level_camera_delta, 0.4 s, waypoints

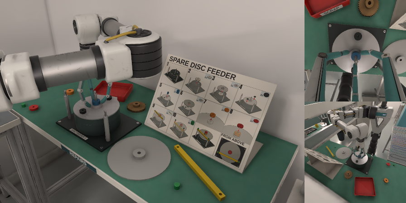R -220 515 872, 0 100 0, 45 0 -89, 46, tips 0 -29 200, 22 13 198, -29 16 200. Base. Camera 627, 0 51 86, 100 0 0

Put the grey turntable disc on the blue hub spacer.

R501495500500500500501t500500500i504503502m504498500 B500500500
